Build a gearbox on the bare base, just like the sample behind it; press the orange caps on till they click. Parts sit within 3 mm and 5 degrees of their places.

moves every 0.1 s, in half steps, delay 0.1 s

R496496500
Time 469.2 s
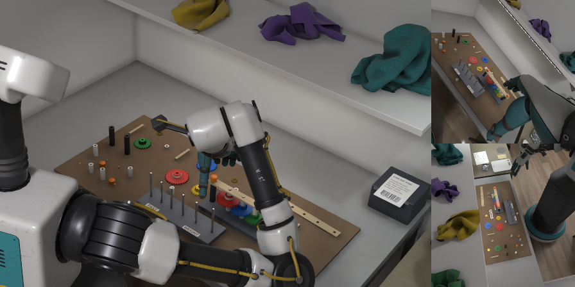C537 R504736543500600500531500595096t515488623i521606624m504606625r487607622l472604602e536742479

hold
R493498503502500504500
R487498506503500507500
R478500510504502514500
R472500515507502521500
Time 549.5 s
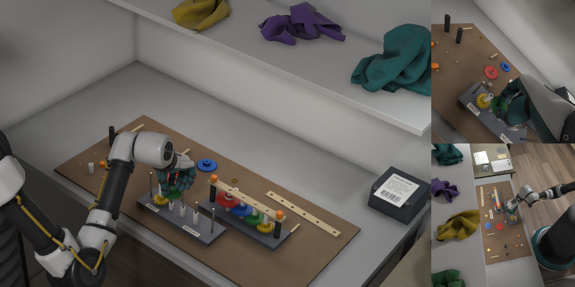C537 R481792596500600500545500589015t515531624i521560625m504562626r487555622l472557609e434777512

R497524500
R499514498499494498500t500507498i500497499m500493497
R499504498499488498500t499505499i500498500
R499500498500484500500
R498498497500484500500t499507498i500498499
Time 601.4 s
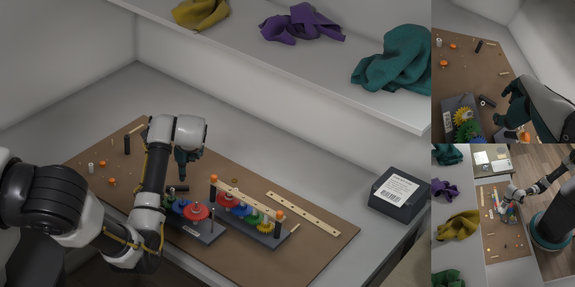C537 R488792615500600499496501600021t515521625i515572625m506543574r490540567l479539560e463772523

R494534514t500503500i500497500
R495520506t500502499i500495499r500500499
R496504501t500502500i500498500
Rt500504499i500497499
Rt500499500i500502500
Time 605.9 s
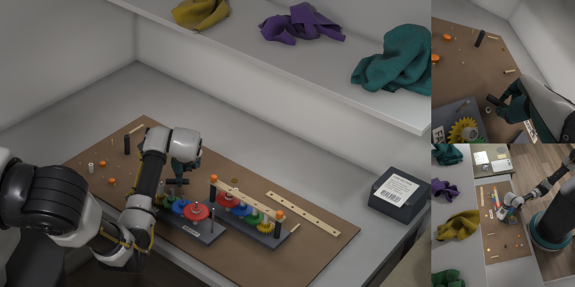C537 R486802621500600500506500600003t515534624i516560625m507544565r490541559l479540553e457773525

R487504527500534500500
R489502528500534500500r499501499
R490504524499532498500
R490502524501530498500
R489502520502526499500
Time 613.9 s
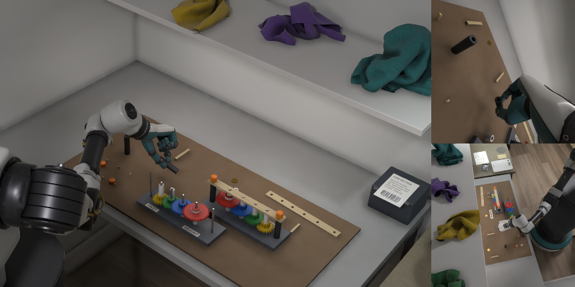C537 R476798633533593483545501589004t515533624i516559626m507544564r490542558l478541552e433763543

R496494501516498533500
R498494501516498533500
R498496501516500533500
R498498499516500533500
R498496501516498533500
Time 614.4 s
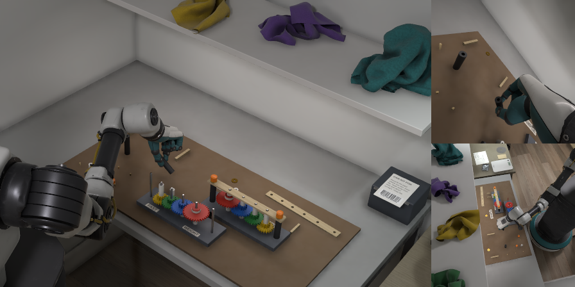C537 R475798635504600497544501590004t515533624i516559626m507544564r490542558l478541552e440766539

R498496501516498533500
R498498501516500533500
R498498501516500533500
R498498501516498533500
R498500501516498533500
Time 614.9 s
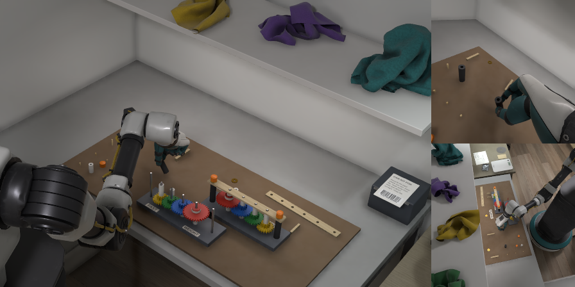C537 R473798636474596512543500590004t515533624i516559626m507544564r490542558l478541552e450769534

R496498501516498533500
R496498501513500532500
R498498499513500530500
R498500499512500526500
R498500501511498522500
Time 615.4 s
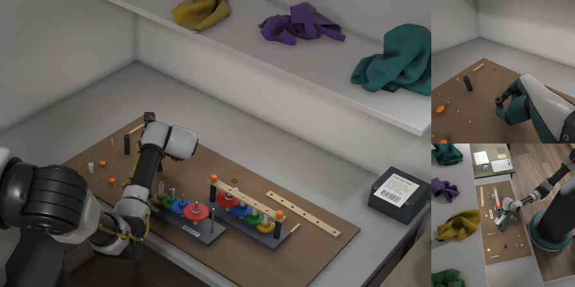C537 R472798637448582523542501591004t515533624i516559626m507544564r490542558l478541552e458770529

R498502501509498516500
R498508499505500511500
R497516497
R498510499
hold
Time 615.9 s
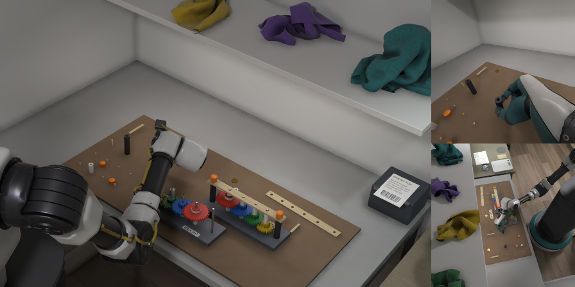C537 R472801637439575527541500591004t515533624i516559626m507544564r490542558l478541552e460770527

hold
Rt500505499i501495499
Rt500502500i500498500
Rt500499500i500501500
Rt500497500i499503500
Rt500495500i499505500
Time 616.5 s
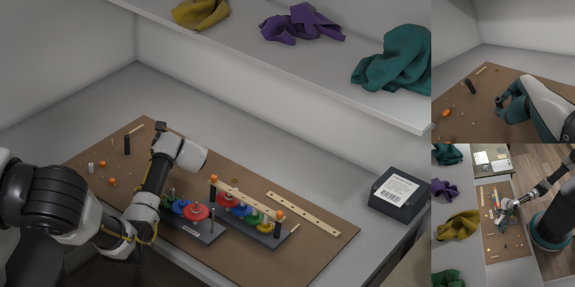C537 R472801637439575527541501591006t515531624i516560626m507544564r490542558l478541552e460770527

Rt500492500i499509500m500499504r500500502l500499502
Rt500495500m500500504l501497503
Rt500498500i500504500m500500503r500499506l501497504
Rm500500502l501498503
Rm500500502r500499505l500500502
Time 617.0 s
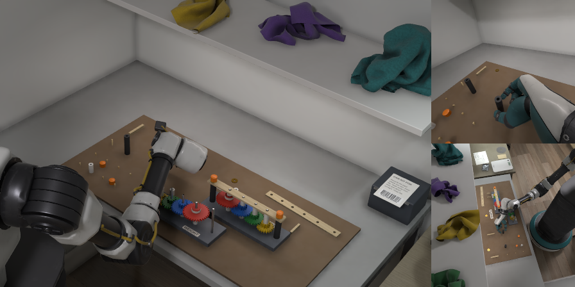C537 R472801637439575527541501591016t515525624i515569626m507544568r490541563l479538556e460770527

Rm500500502r500500502l500500502
Rm500500502r500500502
Rm500500502
Rm500500502l500501501
Rm499500502
R498494499m499500502l500501501
R498478499m500500502
R498460499m500500502
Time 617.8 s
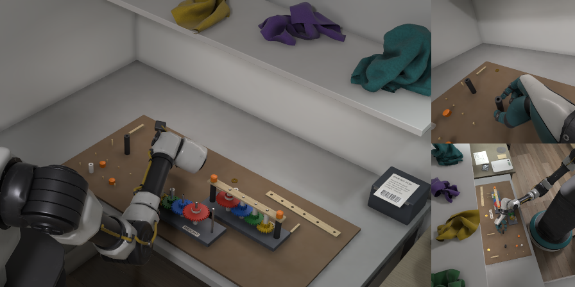C537 R472800637439575527541501591016t515525624i515569626m506543573r490540566l478539559e460770527

R499448498499500496500
R498448499497500490500
R494462500492500481500
R492476500488500474500
R494482502487498468500
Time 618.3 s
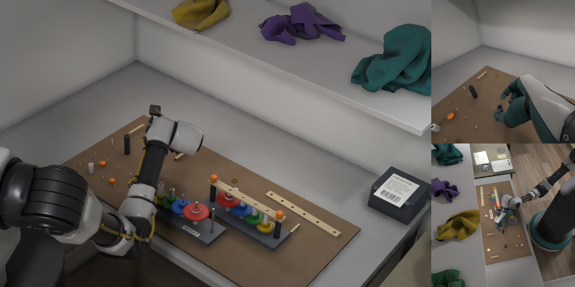C537 R472790637449583523541500591016t515525624i515569626m506543574r490540566l478539559e457769531

R494482502487498468500
R494482500485500469500
R494482500484500467500
R492480500486500467500
R492480500487500470500
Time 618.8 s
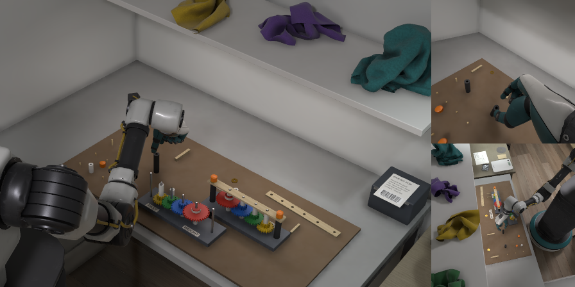C537 R471787637476596511541500591016t515525624i515569626m506543574r490540566l478539559e447766539

R494480500488500472500
R494482500491500476500
R494484500492500479500
R496488499493500483500
R496490501494500487500
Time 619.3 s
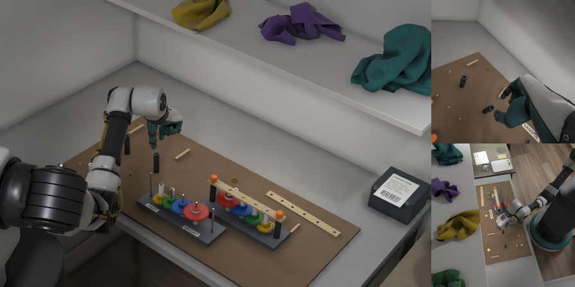C537 R471783637496600502541500591016t515525624i515569626m506543574r490540566l478539559e440762543

R498490501495500491500
R498492499498500494500
hold
hold
R498496499
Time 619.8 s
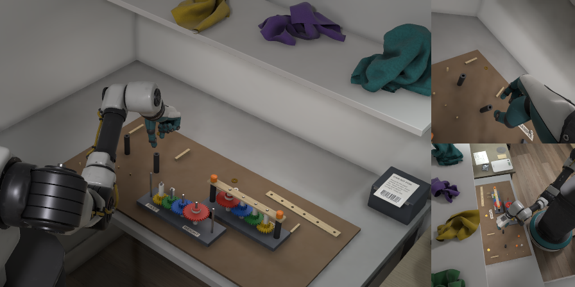C537 R471782637500600500541500591016t515525624i515569626m506543574r490540566l478539559e438761544

hold
Rt500496501i500505501m500500504r500500501
Rt499485502i500517502m499502520r500498512l501498505
Rt500472500i503527500m498522541r498509538l501500525
Rt500469498i504526498m498555544r496541552l497524546
Rt500477497i504519497m499552528r496567538l492559538
Ri503510497m500537508r499550516l492562515
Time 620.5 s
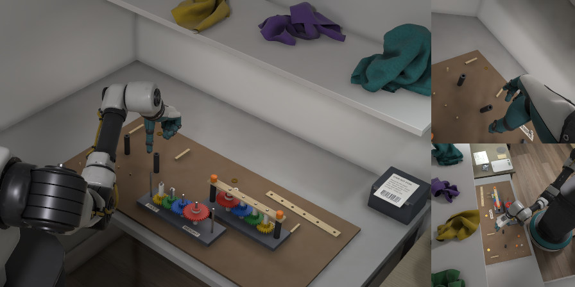C537 R471782637500600500541500591090t515491624i519602625m504589626r486578622l475564608e438761544

Rm500517500r501526500l496536497
Rr501510498l500512495
Rl501505497
hold
R498502499t500515502i500493500m500491500r500490500l500490504
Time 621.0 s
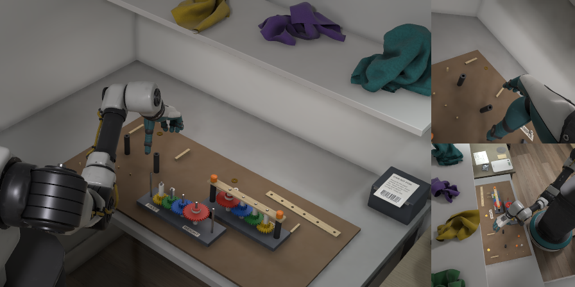C537 R471782637500600500541500591096t515488623i521601626m504606626r487607621l473602604e438761544

R493514498t500517502i500491500m500488500r500487500l500489505
R489524497t500515501i501490500m500489500r500487500l500489504
R487524498t500510499i501491499m500489499r500488500l500488501
R489518499t500510500i500490500m500489500r500487500
Rt500513500i500489500m500488500r500488500l499493499
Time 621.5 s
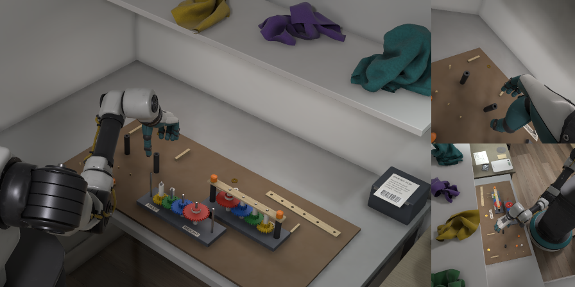C537 R469788637500600500541500591062t515509624i521586625m504588625r487586621l473580610e437763543

Rt500512500i500488500m500488500r500488500l499493499
R498496499t500509500i500489500m500488500r500488500l500490500
Rt500509500i500488500m500488500r500488500l500496500
Rt500503500i500494500m500495500r500495500l500496500
Rt500504500i500495500m500495500r500496500
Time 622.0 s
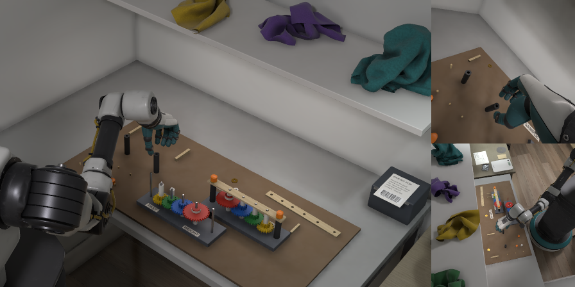C537 R469788637500600500541500591030t515524625i521568626m504570625r487568621l472571610e437763542

Rt500502499i500497499m500499499
Rt500501500i500498500m500498500r500499500
Rt500503500i500498500m500499500
Rt501507499i500497500m500498500
Rt500501500i500501500
Ri500502500m500499500
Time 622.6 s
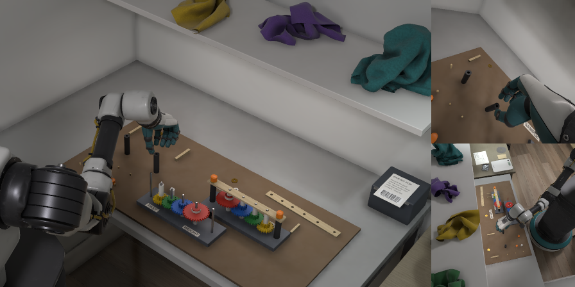C537 R469788637500600500541500591021t515530624i521564625m504567625r487567621l472569609e437763542

Ri500502500
hold
R499500498
R499514498
R498526499
R498532499
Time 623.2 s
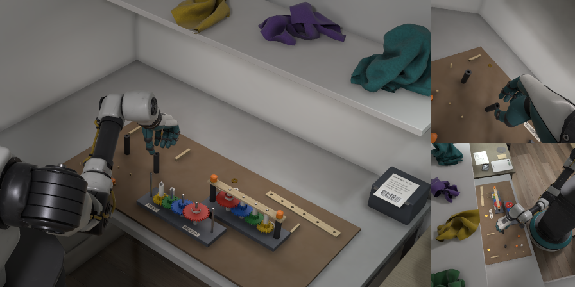C537 R469791637500600500541500591024t515528624i521566625m504567625r487567621l472569609e437764542

R498528499
R499522498
R499512498
R498504499
R498498499
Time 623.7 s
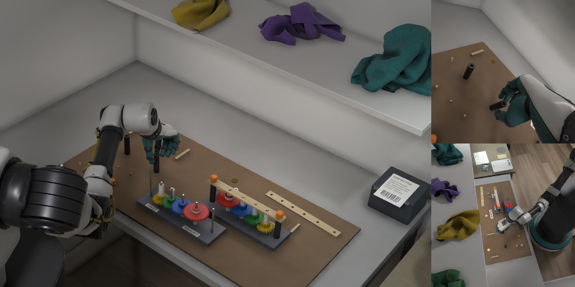C537 R469797637500600500541500591024t515528624i521566625m504567625r487567621l472569609e437765541

hold
hold
Rt500505500i500495500m500495500r500495500l500494500
hold
Rt500505500i500495500m500495500r500495500l501494500
Rt500504500i500495500m500495500r500495500l501494500
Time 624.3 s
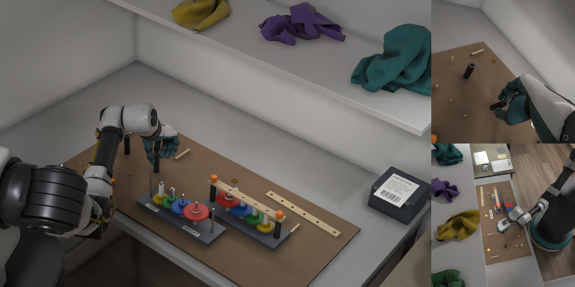C537 R469797638500600500541500591015t515532624i521561625m504562625r487562622l472563609e437765541

Rt500504500i500495500m500495500r500495500
Rt500504500i500496500m500496500r500496500
Rt500504498i500499499m500500499r500495500l500497500
Rt500505498i500498499
Rt500507498i500496499m500498499r500497500l500497500
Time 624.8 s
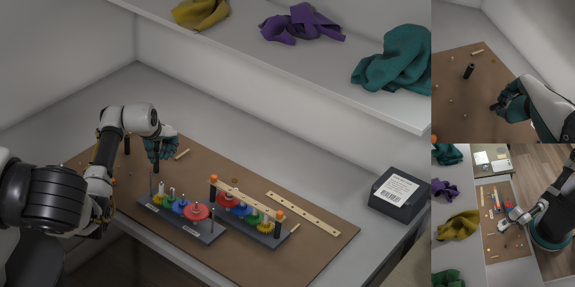C537 R469797638500600500541500591009t515535624i521559625m504560625r487555622l473557610e437765541

Rt500505499r500497500l500497500
Rt500504499m500496499
hold
Ri499497499
R499492498m500498499
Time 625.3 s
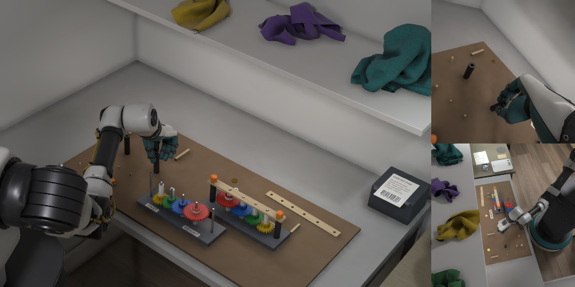C537 R469797638500600500541500591008t515535624i521557626m504558625r487552622l472554610e437765541

R500480494
R505468488500502500500
R515464473500506500500
R524462455500510500500
R536460437500514500500
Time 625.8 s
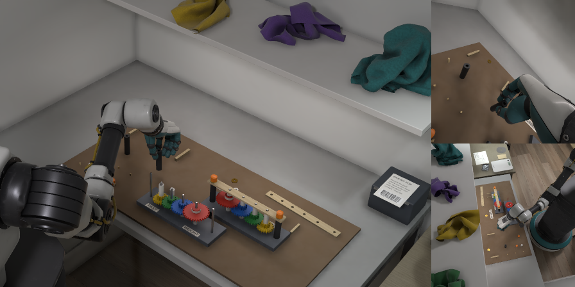C537 R473791632500600500545500589008t515535624i521557626m504558625r487552622l473554610e438767538

R543458427500516500500t501506499
R549456417500518500500
R551458412498518501500i500496499
R553458410498518501500t500506498
R553460411498520501500
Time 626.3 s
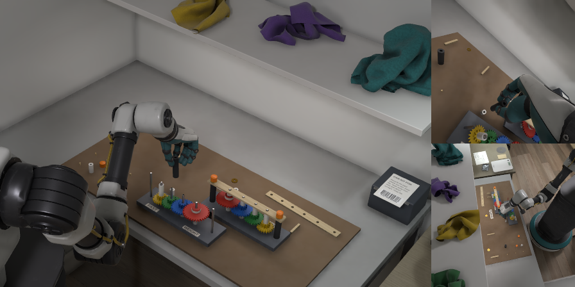C537 R486780610500600500559500581008t515535625i521558626m504558625r487552622l473554610e448774527

R553462410500520500500
R555464409500520500500
R553466411498520501500
R551470416498518501500
R543476425498516499500
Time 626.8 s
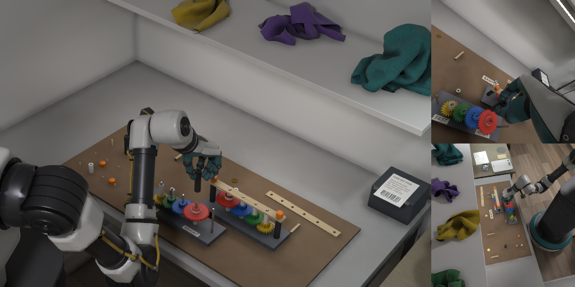C537 R500772587500600501572500569008t515535624i521557626m504559625r487552622l473554610e469775510

R537482435498514499500t500504499i500497499
R527492450500510500500
R520500463500508500500
hold
R501498496
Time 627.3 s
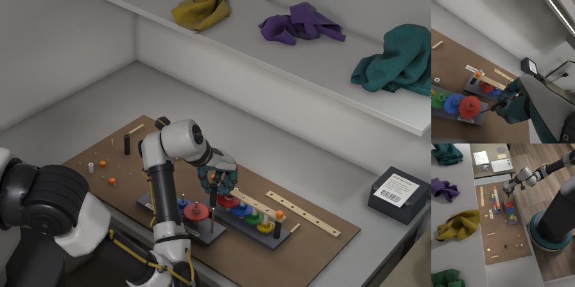C537 R507771575500600500578500563008t515535624i521557626m504559625r487552622l473554610e485769494

hold
hold
hold
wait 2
R496498501
hold
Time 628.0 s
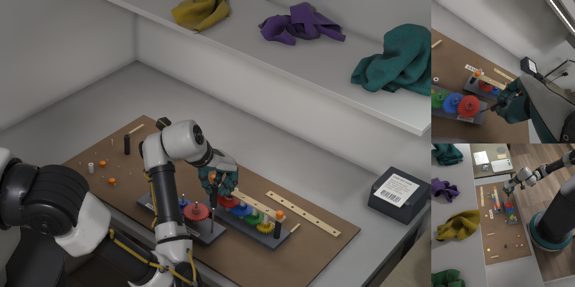C537 R507771575500600500578500563008t515535624i521557626m504558625r487552622l473554610e485769494

hold
hold
R496504501
R497512503
R497514503
